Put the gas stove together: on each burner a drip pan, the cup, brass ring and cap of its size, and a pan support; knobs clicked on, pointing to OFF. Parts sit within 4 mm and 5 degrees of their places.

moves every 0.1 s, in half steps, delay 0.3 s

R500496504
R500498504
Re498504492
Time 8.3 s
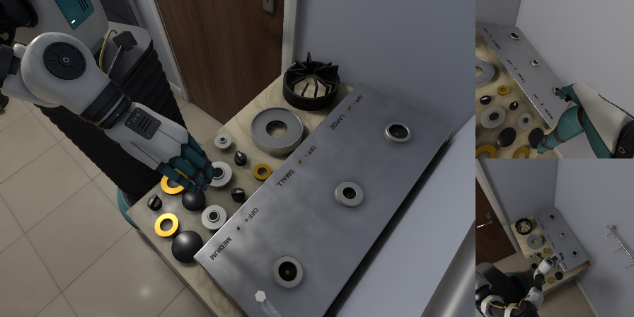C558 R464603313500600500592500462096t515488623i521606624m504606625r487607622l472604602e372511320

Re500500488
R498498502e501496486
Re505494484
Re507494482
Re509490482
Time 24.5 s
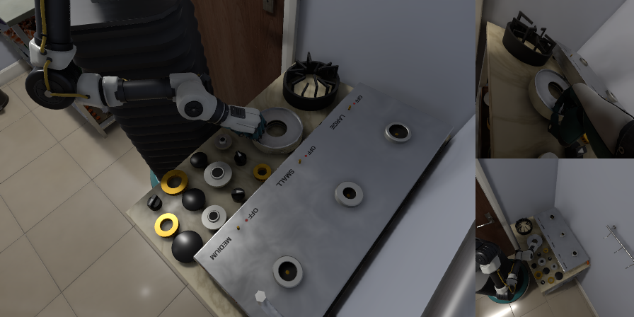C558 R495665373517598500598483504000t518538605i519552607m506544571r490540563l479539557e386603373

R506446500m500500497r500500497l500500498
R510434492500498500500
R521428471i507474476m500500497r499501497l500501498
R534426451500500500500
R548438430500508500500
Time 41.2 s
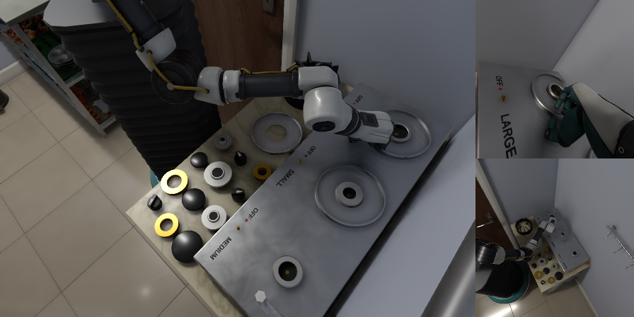C558 R568650353523597512597477501012t518526606i518563608m507544573r490539564l479539558e457603369

R395492522498490500500t499504500r500501501
R383498524498488502500
R379504526496488502500
R379512526496488502500
R381518526496486502500
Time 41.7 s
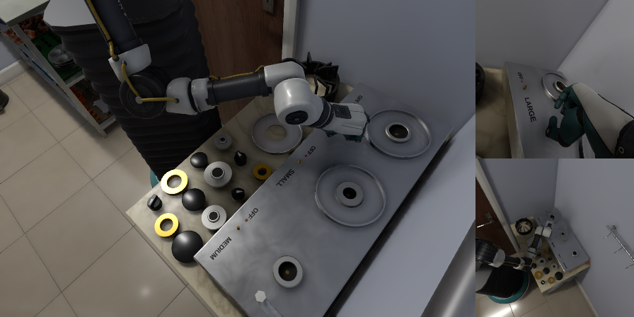C558 R547647357521597511597478508007t518531606i518563608m506544574r490540566l478539559e434606360

R385528524494486502500
R387538524492486502500
R393550524492488504500
R401558526494488504500
R417556525494490502500
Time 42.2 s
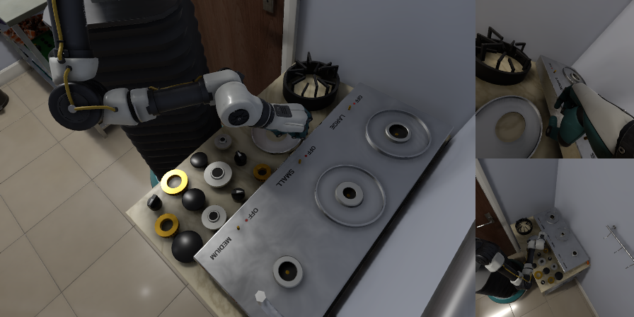C558 R516653363519598508596480520007t518531606i518563608m506544574r490540566l478539559e405598351

R437546522496492500500
R463530515
R486512506
hold
hold
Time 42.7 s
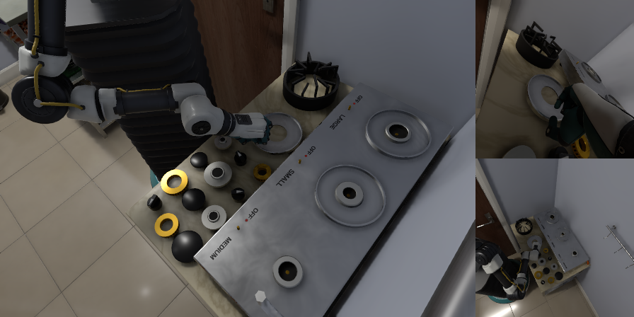C558 R496666368518598505594482528007t518531606i518563608m506544574r490540566l478539559e390596356

hold
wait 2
R504498502
hold
R504500502
hold
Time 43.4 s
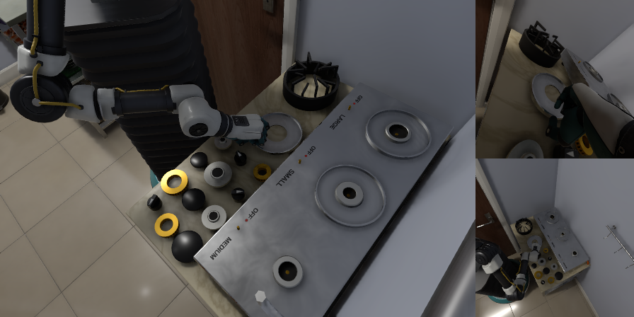C558 R496666368517598505594482528007t518531606i518563608m506544574r490540566l478539559e390596356

hold
hold
R502500504498500502500
R502506504
R504508502
R502508500
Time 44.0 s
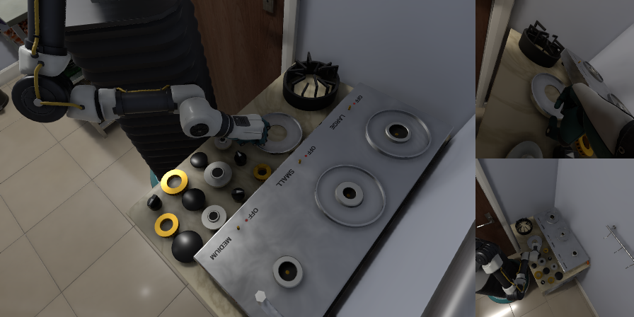C558 R496666368517598505594482528007t518531606i518563608m506544574r490540566l478539559e391597357

R502506502
R502506502
R502508502
R502508502
R502508502
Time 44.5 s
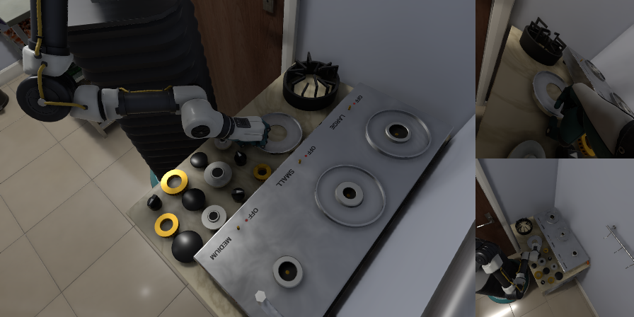C558 R496669368516599504594483528007t518531606i518563608m506544574r490540566l478539559e391598359

R502506502
R502498502
hold
hold
R500498502
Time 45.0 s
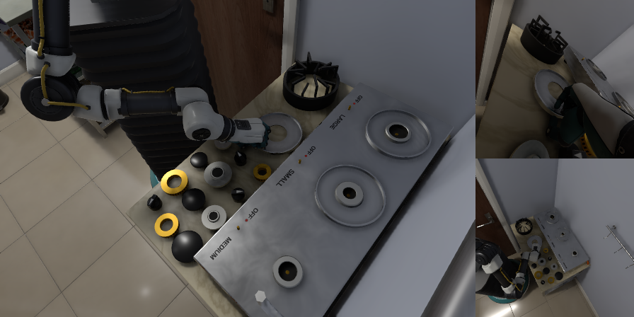C558 R497670368517599504594483528007t517531606i518563608m506544574r490540566l478539559e392599360

hold
hold
Rt500502500i500496500
Rt500503500i500495500
Rt500503500i500495500
Rt500503500i501495500
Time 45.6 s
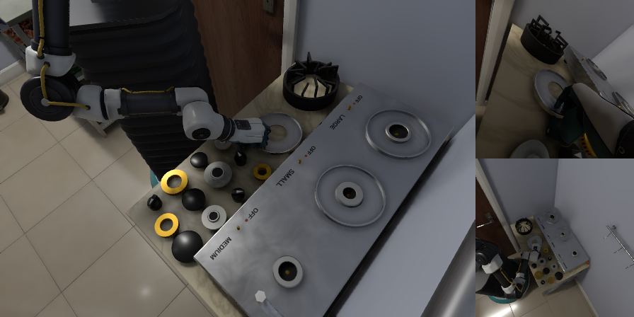C558 R496670368516599504594483528006t518532606i518562608m506544574r490540566l478539559e392599360

Ri501495500
Rt500502500i501495500
Rt500497500i500495500
Rt501508495i501492495m500500499r500500499l500500499
Rt503520487i504483486m500500497r500500497l501500497
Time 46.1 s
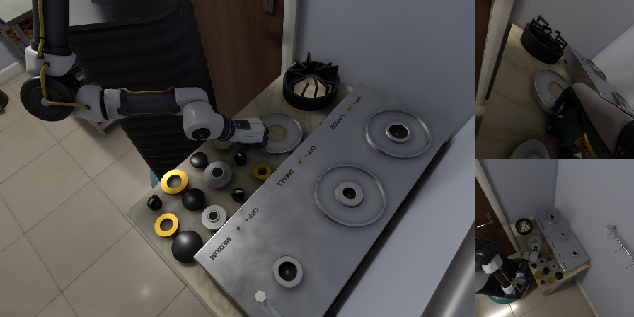C558 R496670368516599504594483528000t518536606i519554608m507544574r490540566l478539559e392599360

Rt504528479i506477478
R502496502m500500497r500500497l501501497
R502486502t504528478i506475477m500500497r500500497
R502472502m500500497l500500498
R498452502500504500500m500500497r500500497l500500498
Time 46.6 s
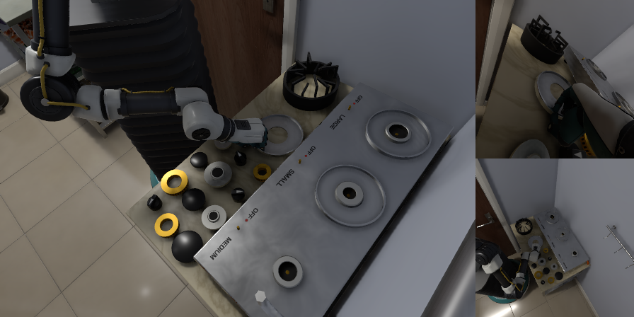C558 R496670368516599504595483528000t518537606i519552607m507544571r490540563l479539556e392599360

R496434502500512500500i507474475m500500497l500500498
R494422496500524500500
R494420488500538500500m500500497r500501498l500501498
R497424478502548500500
R505434464502556500500
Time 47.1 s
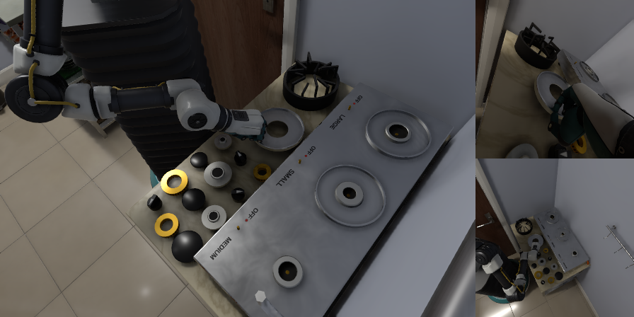C558 R495657368516599503597483520000t518538606i519552608m507544566r490540559l479540553e388592353

R512446448500562500500m500501498r499501499l500501499
R520460431498566498500
R525472419498566498500
R529482403500566500500r500501499
R528490391500566500500
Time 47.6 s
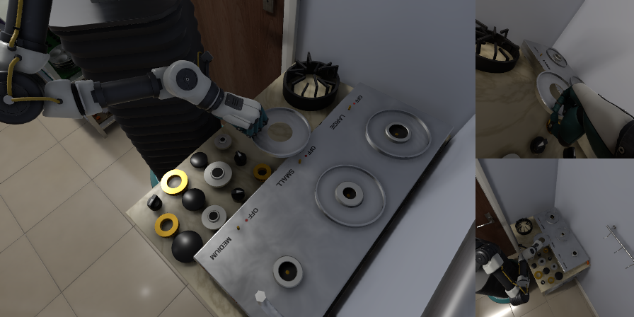C558 R496642356516599495594483471000t518538606i519552608m507545563r490542557l478542551e389585345

R526498381498564500500
R522504375498560500500
R515508373500556500500
R509510374500550500500
R503514372498546502500
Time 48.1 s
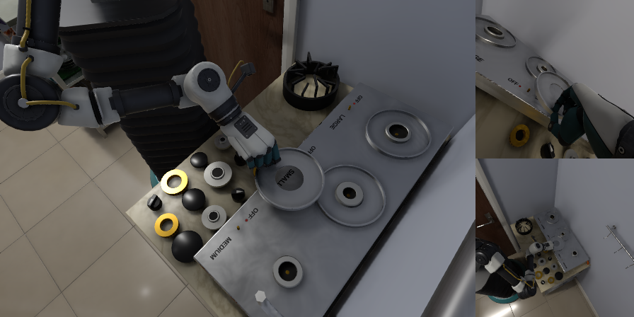C558 R503640327512599487564483425000t518538606i519552608m507545563r490542556l478542551e402583338

R500518380498538502500
R497520404500530500500
R494518432500520500500
R495510466
hold
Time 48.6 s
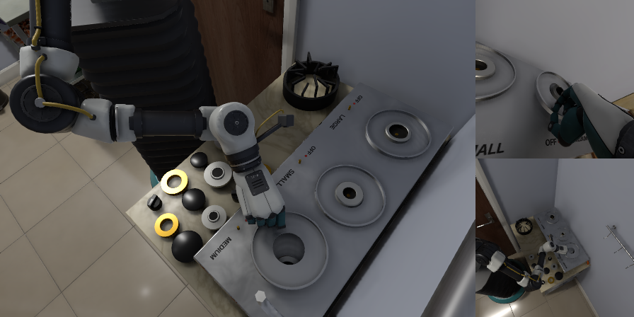C558 R503644296506599484533483407000t518538606i519552608m507545563r490542556l478542551e413583335

hold
R500498502498502500500
R500498502
hold
hold
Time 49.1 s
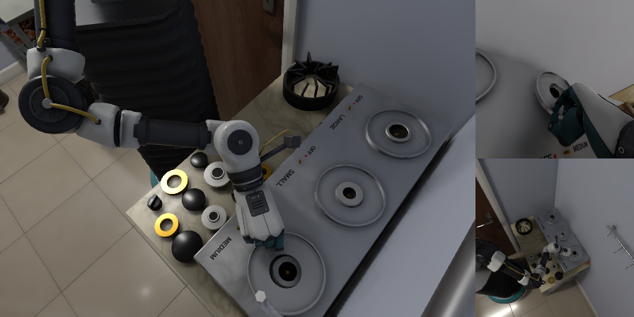C558 R503646292505599484529483406000t518538606i519552608m507545563r490542556l478542551e414584336

R502498502
R506498504498500498500
R508498506496500498500
R508498506494500498500
R506502504
R504506502
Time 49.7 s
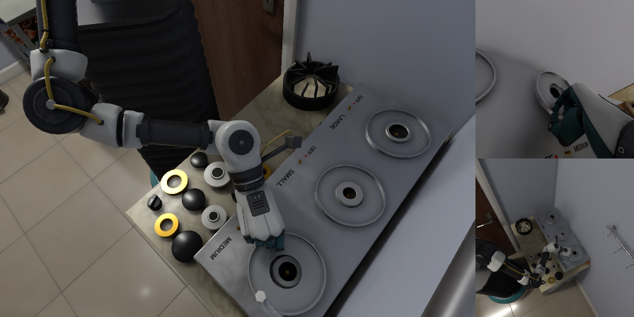C558 R503646292506598483528482406000t518538606i519552608m507545563r490542556l478542551e415586337

R502508502
R500508502
R500508502
R500508502
R500508502
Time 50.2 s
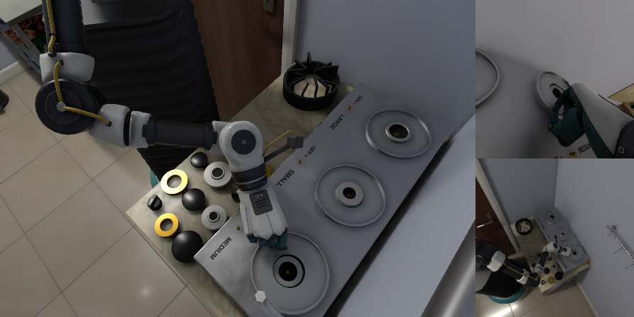C558 R504649292506598481528480406000t518538606i519552608m507545563r490542556l478542551e416590340

R500508502
R500508502
hold
R500496502
hold
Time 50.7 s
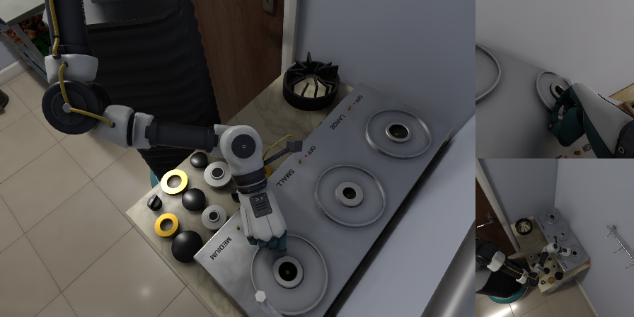C558 R504651292506598481528480406000t518538606i519552608m507545563r490542556l478542551e416592342

hold
hold
hold
hold
Rt503521485i505480483
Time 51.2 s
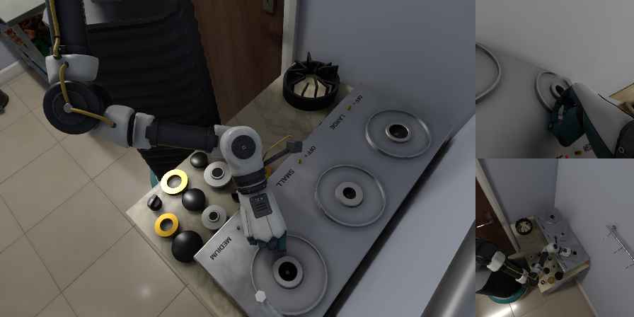C558 R504651292506598481528480406000t518538606i519552608m507545563r490542556l478542551e416592342

Rt501507496i502493496
Rt500499500i500501500
Rt500496500i499504500
Rt499494500i497506500m500500501r500500501
Rt500490501i498511499m500499505r500498503l500500503
Rt500496500i499508499m500498507r500498506l501498505
Ri499504500m500499507r500499504l500499503
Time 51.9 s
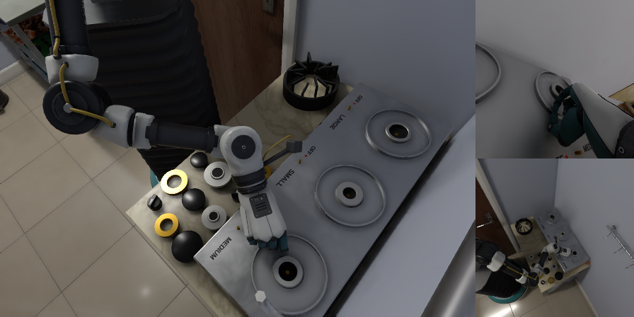C558 R504651292506598481528480406000t518536606i519555608m507545563r490542556l478542551e416592342

R500494502m500500506r500500503l501498504
R500482502t500501500r500500502
R500466502m499500503r500500502l501499503
R500454502r500500502l500500502
R500454502r500500502
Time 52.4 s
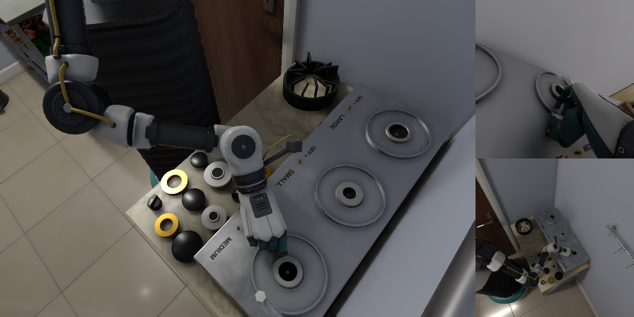C558 R504651292506598481528480406007t518531606i518563608m507543572r490540562l479540557e416591341

R500470502r500500502l500500501
hold
Rr500500501
hold
hold
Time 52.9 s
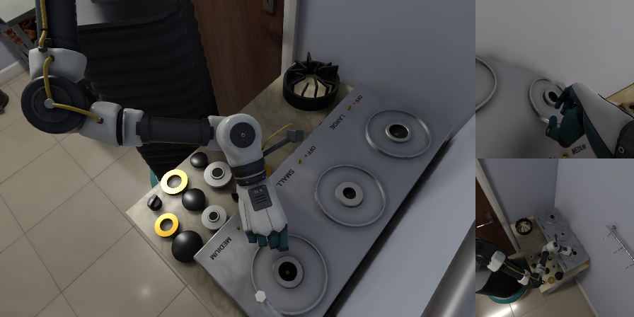C558 R504642292506598481528480406007t518531606i518563608m506543574r490540565l478539559e415584335

Rt500499502i500501503m500500502
Rt500491510i499511512m500502514
Rt500476518i499525517m499516536
Rt499465515i503535512m498545546
Rt498468506i506529503m500555533
Rt497481499i506515499
Rt498491498i504505499m502524502
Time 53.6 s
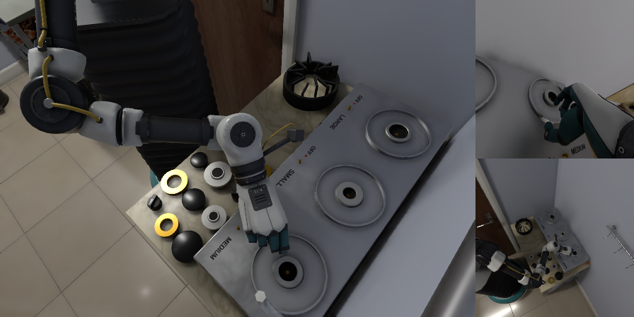C558 R504642292506598481528480406052t518508625i517590626m505559612r490540566l479539559e415584335

hold
Rm501505500
hold
hold
hold
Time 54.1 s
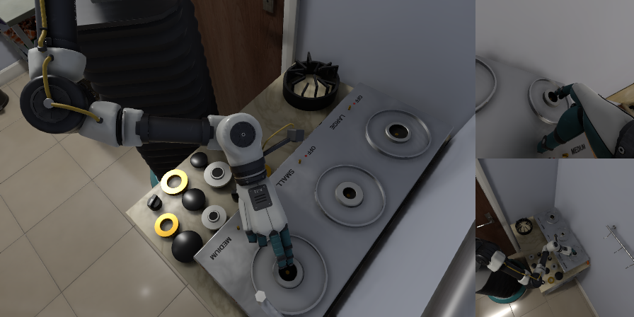C558 R504642292506598481528480406096t515488623i524606624m506606626r490540566l479539559e415584335

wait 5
R493492524502504500500t500506502i500496501
R482488549504510502500t500513503i500493502m500496500r500500499l500500499
R469488575506514502500t500504501i500497501r500500501l501500500
R455494596508514502500t500508501i500496501r500500499
R444502604510510504500t500496499i500501500r500500501l500500501
R436510604512506504500m500499500
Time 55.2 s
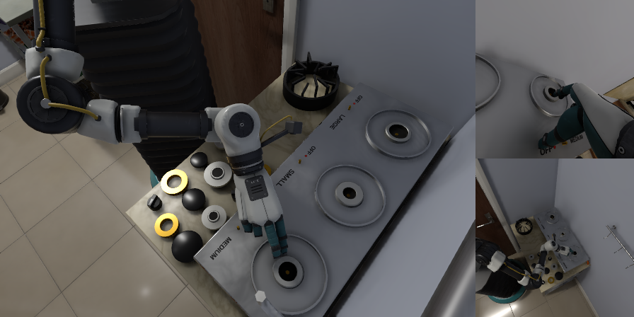C558 R501641300505598483523482404090t515497625i524601626m506603626r490540566l479539559e412584335

R432520601512500504500
R431530595512496504500
R429542589512490504500
R431546581510488504500
R440546566508488504500
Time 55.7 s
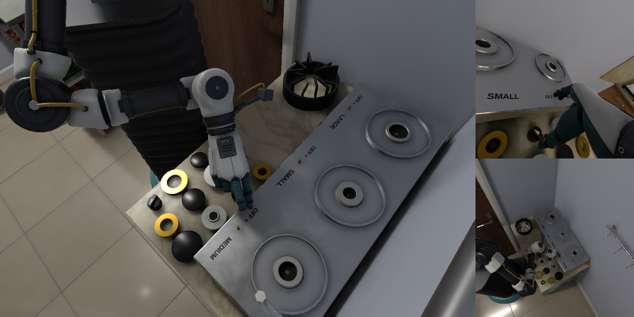C558 R484645327502600492519492402093t515493624i524602626m506602625r490540566l478539560e398589344

R458538548506488502500
R479522525
hold
hold
hold
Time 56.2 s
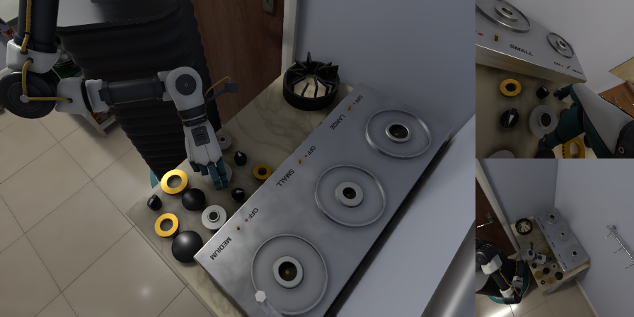C558 R470655341501600498529498404094t515493624i524602626m506601626r490540566l478539560e383594359

hold
R502520504t500505500i500492500m500496500
R502542502
R502544502t500505500i500498499m500495500
R502530502t500503500i500500499m500495500
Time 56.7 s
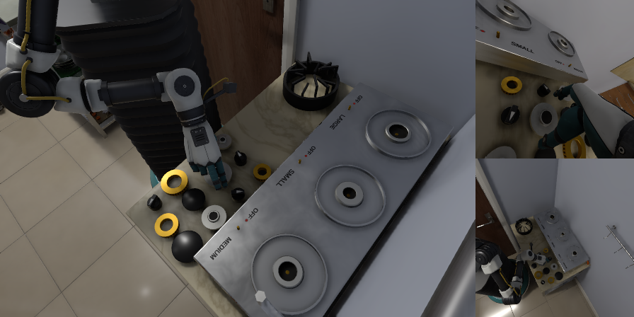C558 R470657341501600498529498404090t515494624i524599626m506601625r490540566l478539560e383595360

R502514504t500514501i500495501m500493500r500500499l501500499
Rt500501500i500499500m500498500
R500498502
Rt500494499
Rt500497500r500500501l500500501
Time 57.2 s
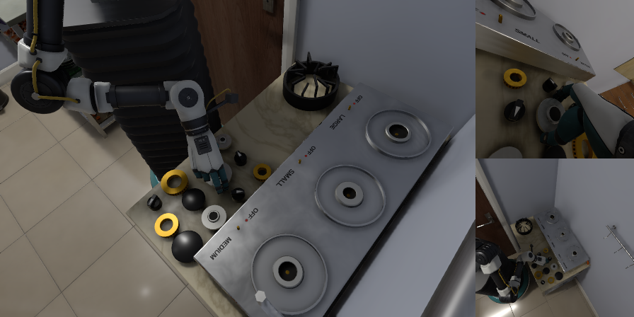C558 R471664341501600498529498404073t515504625i524592626m506593625r490540566l479539559e384599366

Rt500499500
Rt500505500i500496500m500495500
R502498502t500504500
Rt500504500i500496500m500500499
Rt500499500i500496500m500502500
Ri500495500
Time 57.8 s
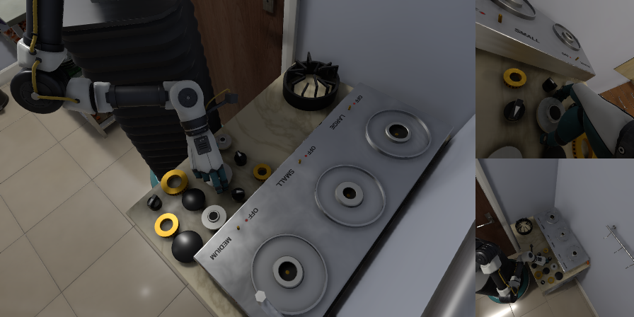C558 R470664341501600498529498404073t515502624i524591625m506590625r490540566l479539560e384599366

Rt500504500i500499500m500497500r500500499l500500499
Rt500512500i500498500m500494499r500500497l500500498
Rt501517500i500495500m500492499l500500497
R502496502i499493500m500493500r500500497l501500497
R502486502t501515500i499491500m500491500r500500497
R506472504r500500497l501501498
R522460511500496500500r500500497l500500498
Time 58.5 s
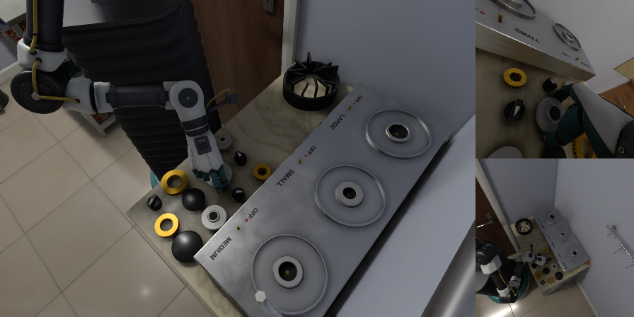C558 R470664341501600498529498404070t515505624i524590625m506590625r490540564l479539558e384599366

R547452520500492500500r500500497l500500498
R577446529500488500500
R601444534498484502500t500516499m500493499r500501497l500501498
R615444536498480500500
R619450532500478500500
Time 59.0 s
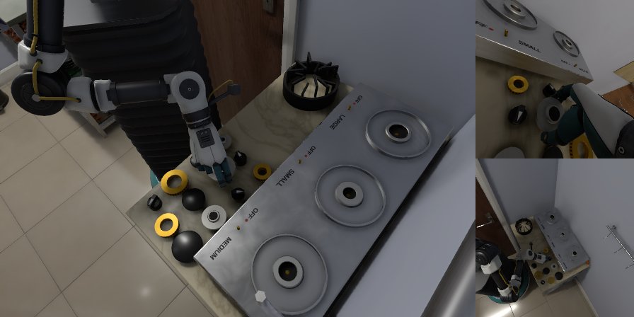C558 R477656344501600499532498405069t515504624i524589625m506588625r490540559l479539554e390602366

R617456526500478500500t501516500r499501499l500501499
R621460522500476500500
R621466518500474500500
R627470515500474498500r500501499l500501499
R624476512500474498500
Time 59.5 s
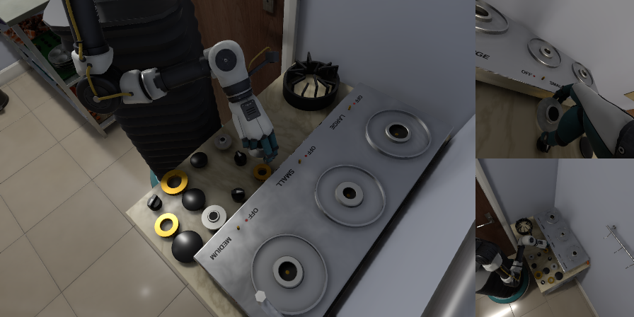C558 R506644351500600498549498413069t515504624i524589625m506588625r490541557l478541552e418614378

R626478509500474498500
R624484510500474500500
R626488507500474498500
R626492505500474498500
R624496504498474498500
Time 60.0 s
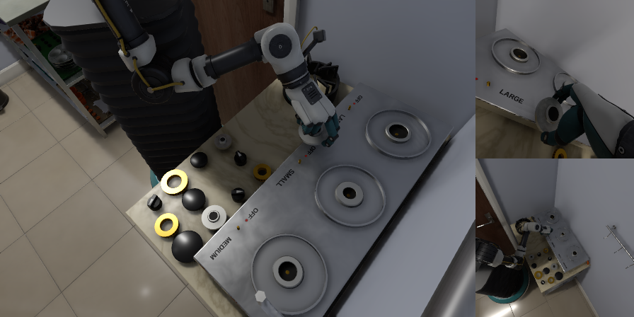C558 R539638354501600499568499427069t515504624i524589625m506588625r490542556l478542551e448611383

R616502504498476498500
R606506504500478498500
R590508505500482498500
R578510503500486498500
R552508502500490498500
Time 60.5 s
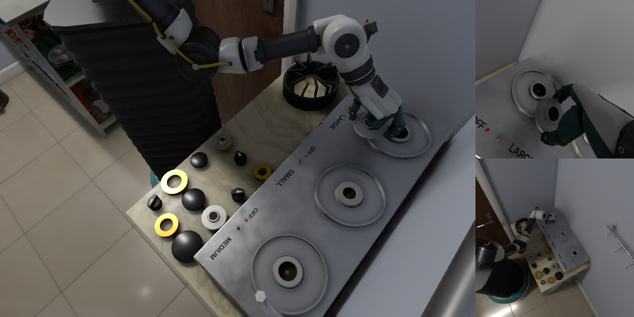C558 R572638355500600498583499445069t515504624i524589625m506588625r490542556l478542551e475597387

R520502501
hold
hold
hold
hold
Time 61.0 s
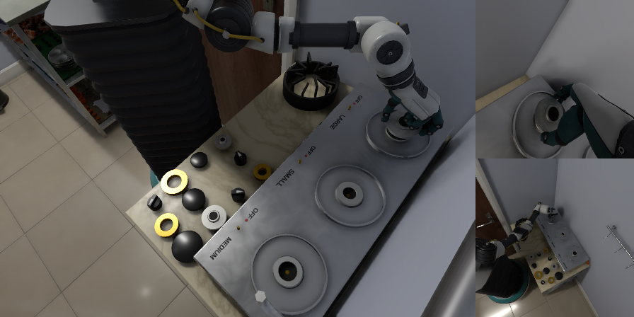C558 R586640356501600499588499453069t515504624i524589625m506588625r490542556l478542551e486586389

hold
R496496502
R494496502
hold
hold
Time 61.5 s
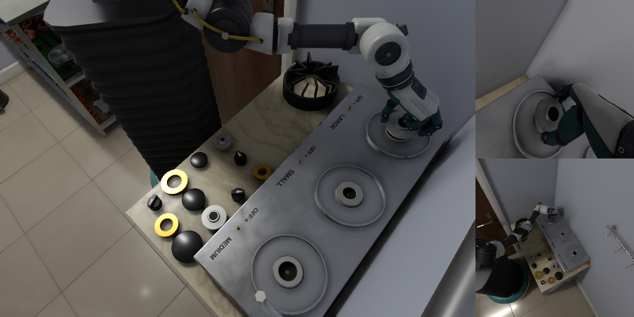C558 R586640355501600499588498453069t515504624i524589625m506588625r490542556l478542551e486586389

R496494500
hold
hold
R496496502
R496498502
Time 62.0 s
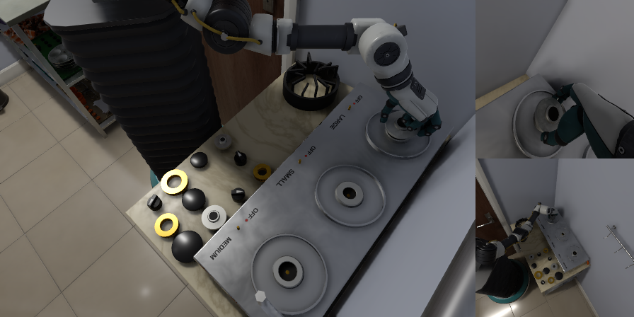C558 R585641355501600499588498453069t515504624i524589625m506588625r490542556l478542551e486587389

R496502502
R498506502
R498506502
R498506502
R496510504
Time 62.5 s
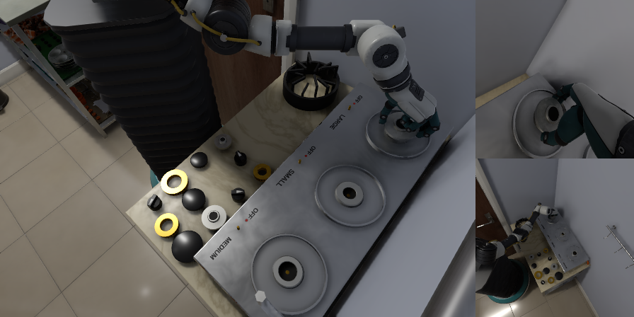C558 R585642355501600499588498453069t515504624i524589625m506588625r490542556l478542551e486587389

R496512504
R498494502
hold
R498494504
hold
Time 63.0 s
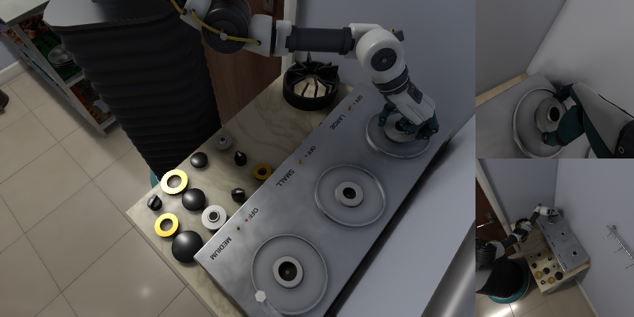C558 R585643355502600499588498453069t514504624i524589625m506588625r490542556l478542551e486587389

hold
hold
R498498504
R498502504
R496504504t503516500r500501500
R496508504
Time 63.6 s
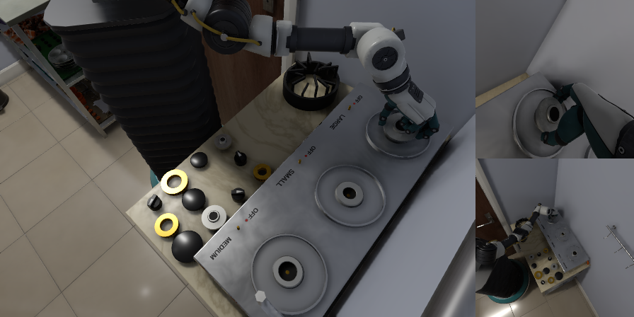C558 R585643355501600499588498453069t515504624i524589625m506588625r490542556l478542551e486587389

R496510506
R498496502500500500500
R498494502
hold
hold
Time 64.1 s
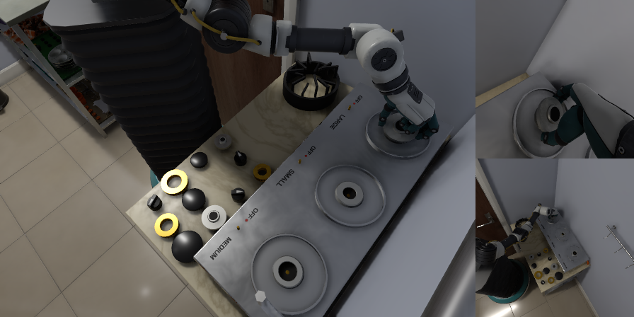C558 R585643355502600499588498453069t515504624i524589625m506588625r490543556l478542551e486587389

hold
hold
R496490504
R496486504
R496484504
R498484502t500516499i498492500m501494499
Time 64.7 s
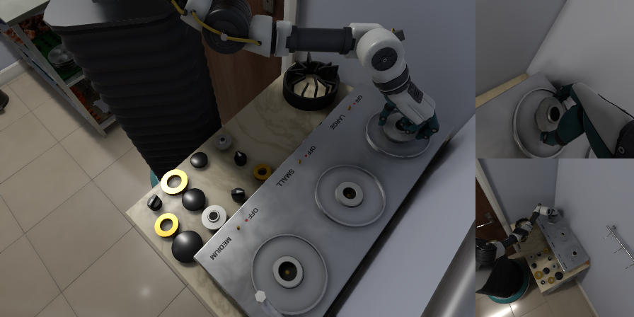C558 R585643355502600499588498453069t516504625i524589625m506588625r490543556l478542551e486587389

hold
hold
hold
hold
Rt499516500
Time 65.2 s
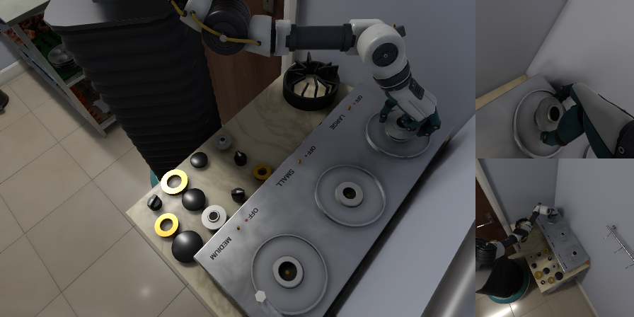C558 R585641356502600499588498453069t516504624i523589625m506588625r490543556l478542551e485588389

R496492502
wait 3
R500496502
R502498500
R500500500
R498504500
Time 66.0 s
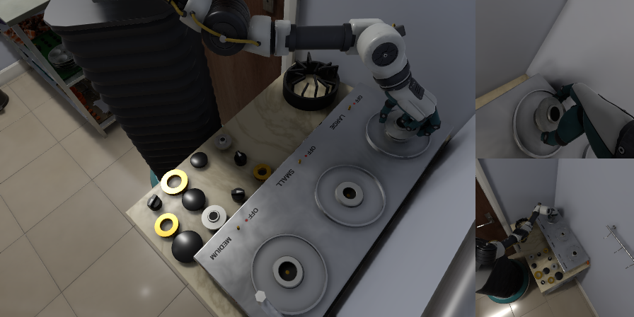C558 R585641355502600499588498453069t515504624i523589625m506589625r490543556l478542551e485588389

R498506502
R498506502
R498506502
R496508502
R498496502
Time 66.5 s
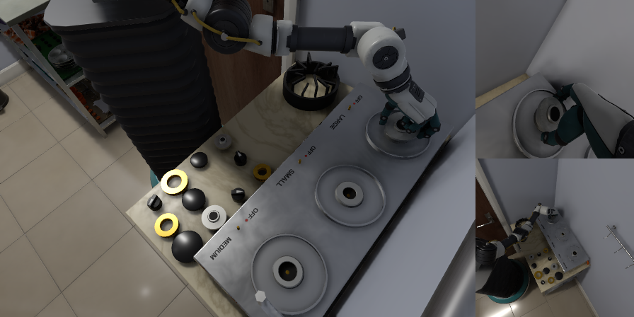C558 R586643355502600499588498453069t515504624i523589625m506588625r490543556l478542551e486587389

hold
hold
hold
hold
hold
